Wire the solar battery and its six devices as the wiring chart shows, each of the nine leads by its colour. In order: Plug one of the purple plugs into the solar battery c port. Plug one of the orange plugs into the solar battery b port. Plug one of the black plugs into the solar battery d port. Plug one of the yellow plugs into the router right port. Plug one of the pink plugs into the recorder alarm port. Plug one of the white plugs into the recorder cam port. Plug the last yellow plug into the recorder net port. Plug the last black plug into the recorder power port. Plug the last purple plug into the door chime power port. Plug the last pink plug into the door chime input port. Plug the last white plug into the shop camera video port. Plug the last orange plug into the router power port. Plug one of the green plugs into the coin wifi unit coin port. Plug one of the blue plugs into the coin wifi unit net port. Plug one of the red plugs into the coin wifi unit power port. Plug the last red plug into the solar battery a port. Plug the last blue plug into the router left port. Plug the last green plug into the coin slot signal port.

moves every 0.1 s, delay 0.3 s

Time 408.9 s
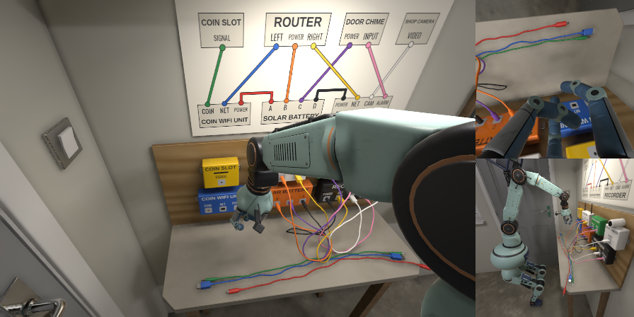C534 R502621346486599508411484543028t500528603i517510646m484509647e540519268 E492534

R480517488499482498500
R480518488500483498500
R480518487500483498500
R480518486500482497500
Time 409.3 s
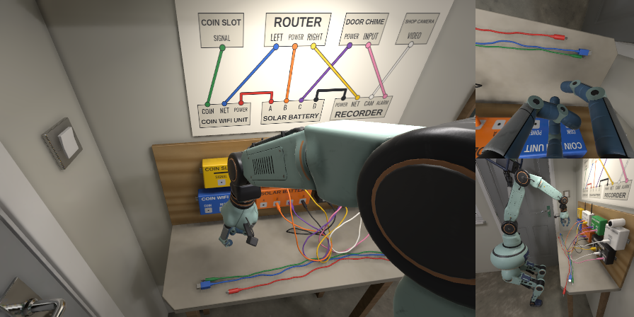C534 R494628340488599502402488518028t500528602i517510646m484509647e535522272 E492534

R480518487500482497500
R481517488500484498500
R482515489500485498500
R486512491500488499500
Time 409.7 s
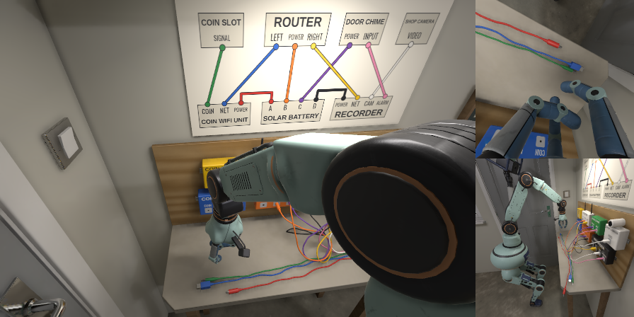C534 R485636334492600500401492491028t500528602i517510646m484509647e530525274 E492534

R490509494500491499500
R495505497
hold
hold
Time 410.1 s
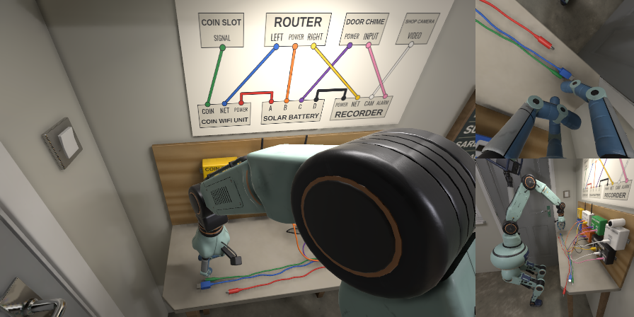C534 R478642330495600498404495471028t500528602i517510646m484509647e525528277 E492534

hold
R505507501
R511516503500500501500
R515523505
R516526506
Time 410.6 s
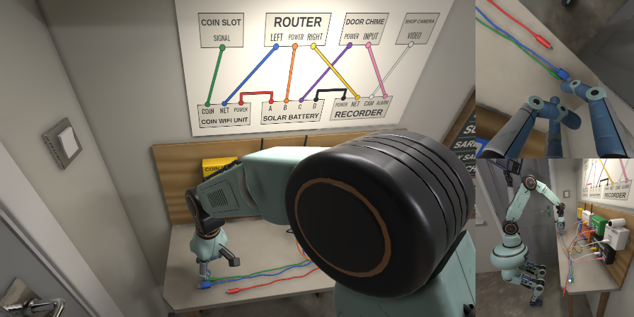C534 R477643329496600498405495469028t500528602i517510646m484509647e524528277 E492534

R512525505
R506519503
R503511501
R501503500
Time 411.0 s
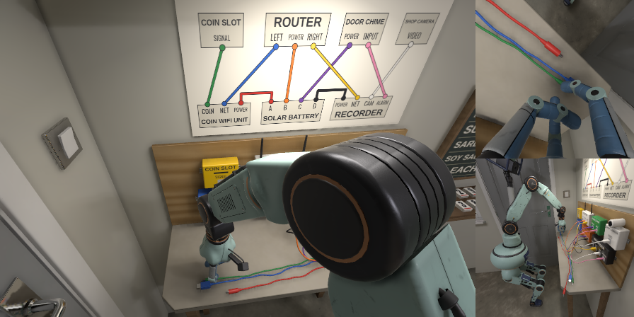C534 R483653331495600498405494469028t500528603i517510646m484509647e524531281 E492534

hold
hold
hold
R500501500
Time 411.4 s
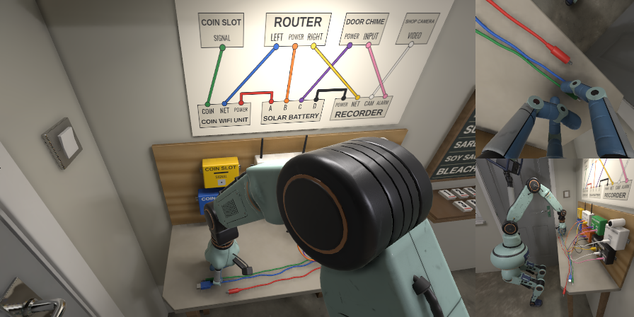C534 R485658332495600498405494469028t500528602i517510646m484509647e523533284 E492534

R500502500
R500503500
hold
R500502500
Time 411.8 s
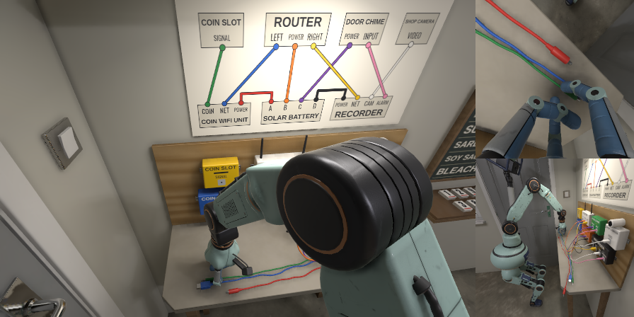C534 R485658332495600498405494469028t500528603i517510646m484509647e523533284 E492534

R500502500
hold
hold
hold
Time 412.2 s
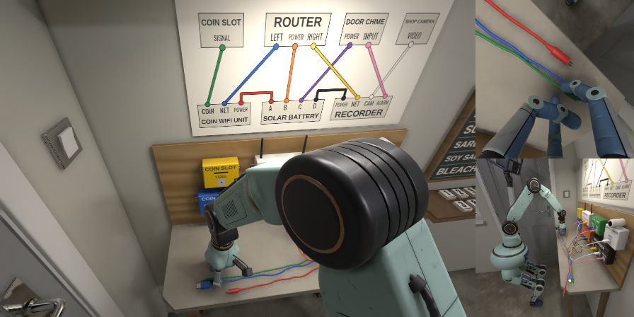C534 R485659332495600498405494469028t500528602i517510646m484509647e523534284 E492534

R500501500
R500502500
hold
hold
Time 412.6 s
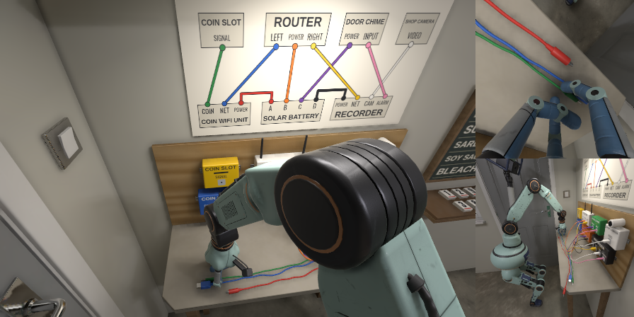C534 R485659332495600498405494469028t500528602i517510646m484509647e523534284 E492534

hold
Ri509505500
hold
Ri510505500
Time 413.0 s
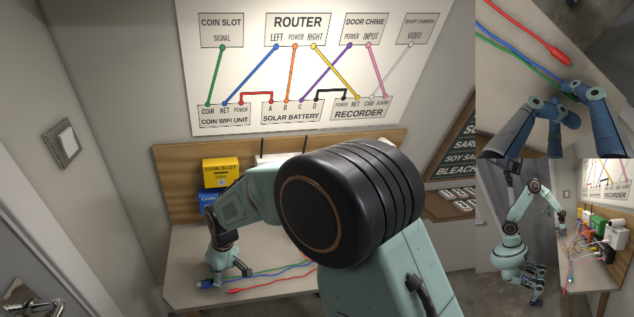C534 R485660332495600498405494469028t500528602i517510646m484509647e523534285 E492534

Ri508504501
hold
hold
Ri501501500
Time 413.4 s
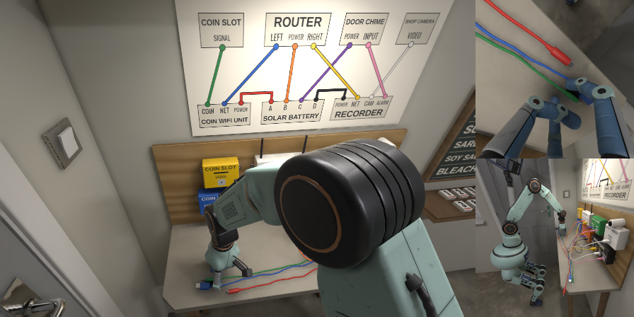C534 R485660332495600498405494469035t500528602i525514646m484509647e523534285 E492534

hold
hold
R500498500
R500496500501500500500
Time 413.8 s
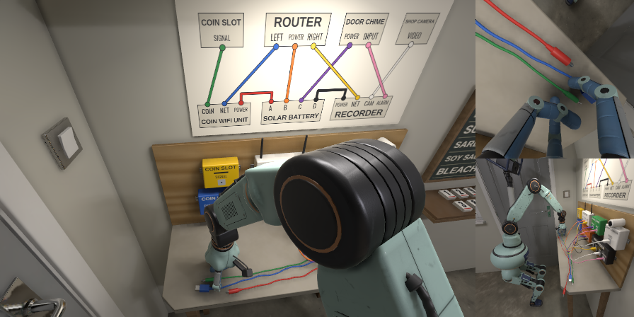C534 R485660332495600498405494469037t500528603i529516647m484509647e523534285 E492534

R500496499
R500497498
hold
hold
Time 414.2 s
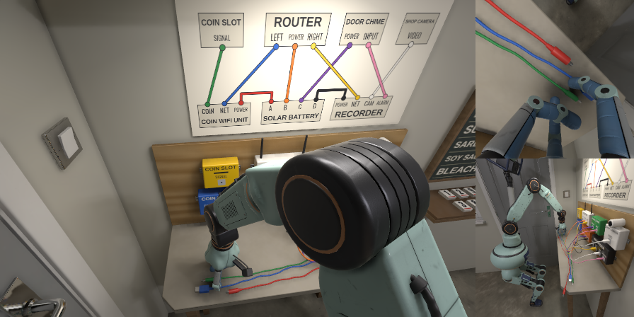C534 R485659332495600499405495469037t500528602i529516647m484509647e523534284 E492534

hold
Ri492495501
hold
Ri491495500
Ri493496499
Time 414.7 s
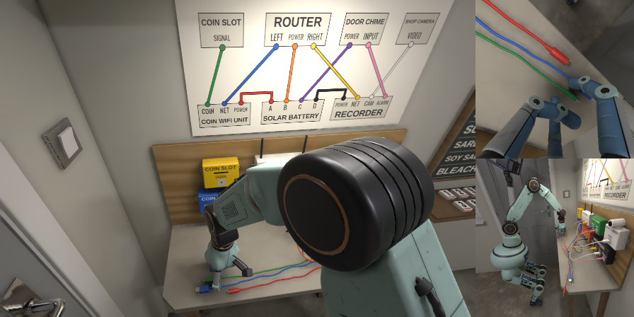C534 R485658331495600499405495469037t500528602i529516647m484509647e523533283 E492534

hold
hold
hold
Ri499500500
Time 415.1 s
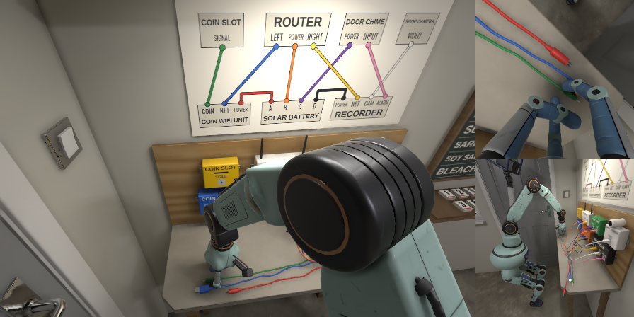C534 R485658332495600499405495469029t500528602i519510647m484509647e523533283 E492534

hold
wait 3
R499504499499501500500
R497507498
R495506497
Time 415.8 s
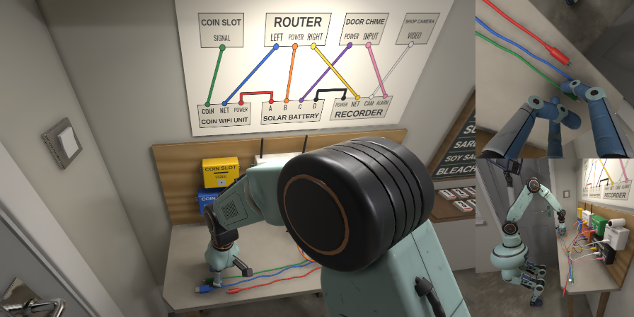C534 R485658332495600499405495469028t500528602i517510647m484509647e523533283 E492534

R494503497
hold
R499501499m499501500
Rm499502500
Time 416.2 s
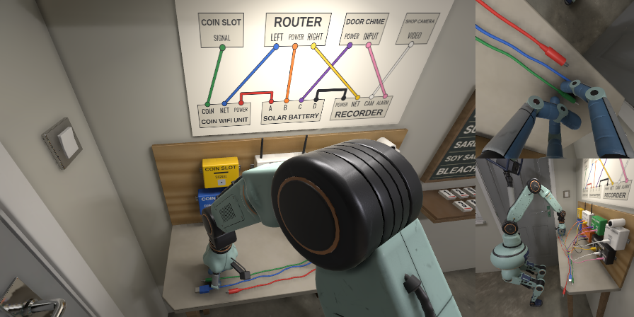C534 R483660331495600498405495469028t500528602i517510647m484509647e522534284 E492534

Rm498503501
Ri502501501
R500499500i502502501
R499498500i503502501m498502502
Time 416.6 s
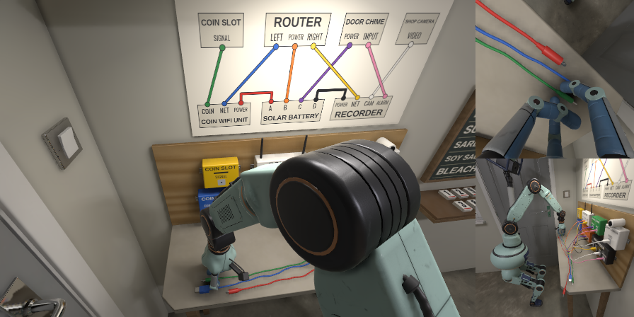C534 R482660330495600498405494469027t500528603i516509646m484509646e522534284 E492534

R499499500i501501501m499500501
R500501500i499500500m501499500
Ri499499499m502498499
R500501500i499499499m502497498
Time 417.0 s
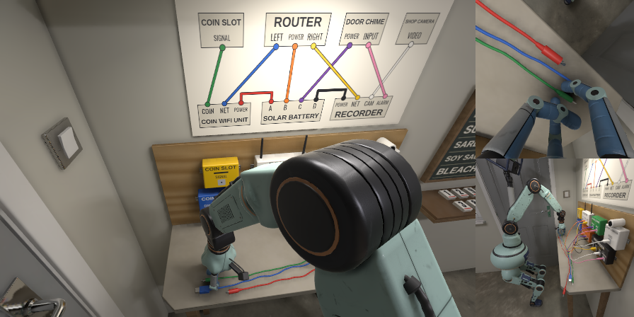C534 R482660330495600498405494469031t500528602i518510647m482512648e522534284 E492534

Rm503496498
R500500500m502497498
R500499500m501500500
Rm499502501
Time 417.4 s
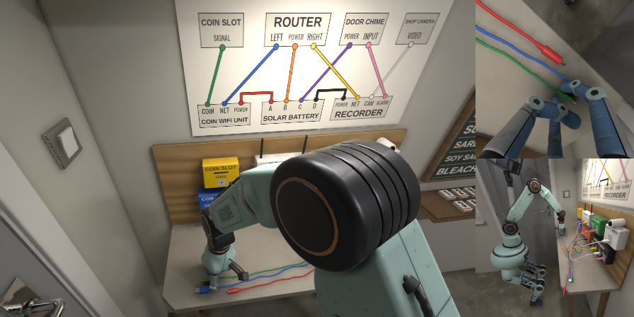C534 R482660330495600498405494469028t500528602i517510647m483509647e522534284 E492534

hold
hold
Ri492495499m510494498
Ri490494497m511494497
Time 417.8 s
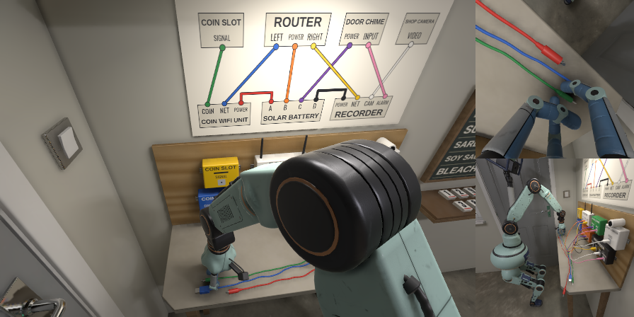C534 R482660330495600498405494469027t500528602i517510647m484509646e522534284 E492534

Ri489494497m511494496
Ri490494496m509495496
Ri490494495m509495495
Ri487494493m512494493
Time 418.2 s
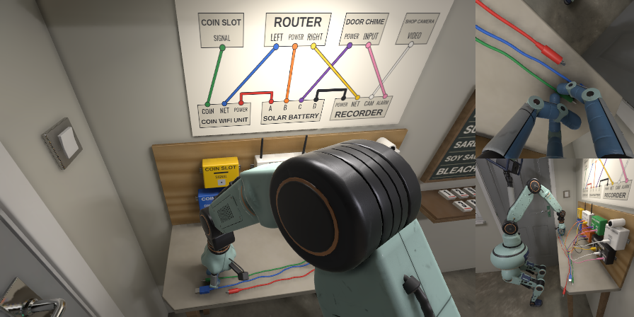C534 R482660330495600498405494469016t500528602i509505645m492505645e522534284 E492534

Rt500500498i485496492m515496492
Rt500500497i483498490m517499491
Ri481501490m519501490
Ri480502489m520502489
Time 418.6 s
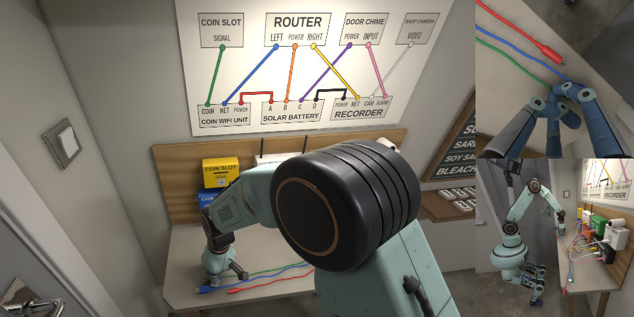C534 R482660330495600498405494469012t500528602i507500644m493500644e522534284 E492534

hold
hold
hold
R500491500
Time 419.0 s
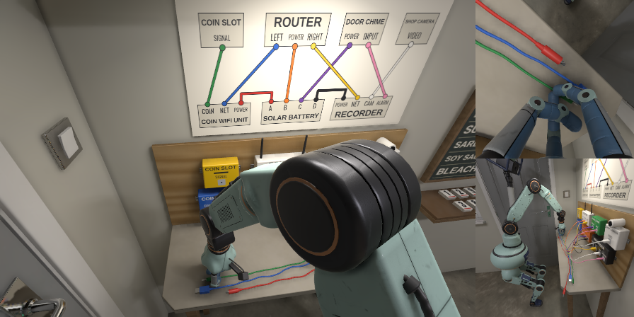C534 R482660330495600498405494469012t500528599i506503644m493502645e522534284 E492534

R500482501500501500500
R499477502500505500500
R498477503500510500500
R497483504500515500500
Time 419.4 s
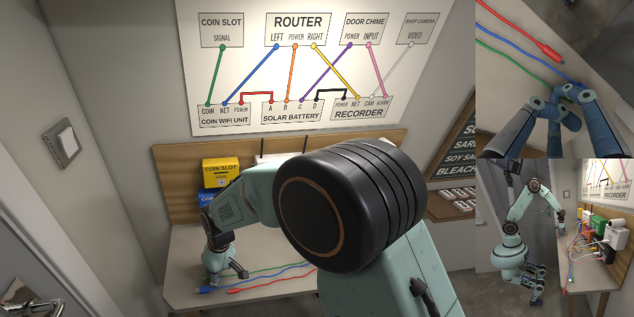C534 R482657330495600498405494470012t500528600i506503645m493503645e522533283 E492534

R496489505500518500500
R496493506500518500500
R497494506500518500500
R497493506500518500500
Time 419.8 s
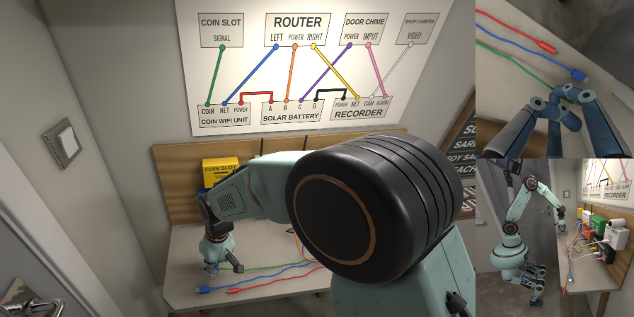C534 R481649332494600500401494487012t500528599i506503645m493503645e524530280 E492534

R496492505500518500500
R496493505500518500500
R496493506500518500500
R496493506500519500500
